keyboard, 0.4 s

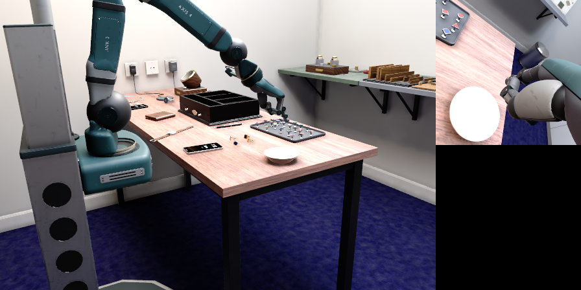R 146 288 1083, -1 100 -1, 98 1 21, 0, tips 33 78 94, 29 107 124, 5 40 64. Base. Camera 419, -1 31 95, 100 3 0

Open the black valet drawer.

> a61 f1 w72 q11
